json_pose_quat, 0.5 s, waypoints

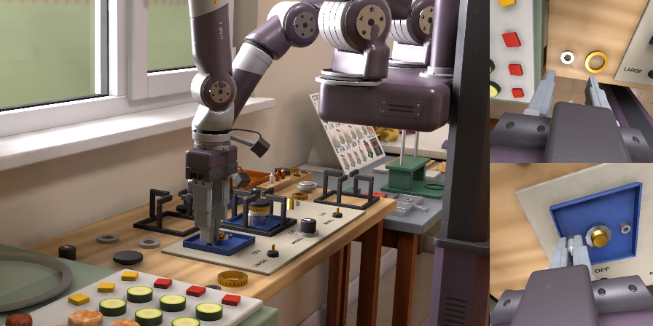R 337 216 40, -1 0 -100, -8 -100 0, 10. L 228 400 141, 0 -1 -100, -2 -100 1, 46. Base. Camera -432 1540 514, 45 -87 -21, -88 -47 3
{"right": {"position": [0.337, 0.216, 0.040], "rotation": [0.001, -0.999, 0.041, 0.004], "gripper": 0.010}, "left": {"position": [0.228, 0.400, 0.141], "rotation": [0.004, 1.000, -0.010, -0.001], "gripper": 0.046}, "base": [0.000, 0.000, 0.000]}

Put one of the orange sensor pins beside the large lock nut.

{"right": {"position": [0.337, 0.216, 0.042], "rotation": [0.000, -0.999, 0.041, 0.005], "gripper": 0.021}, "left": {"position": [0.228, 0.400, 0.140]}}
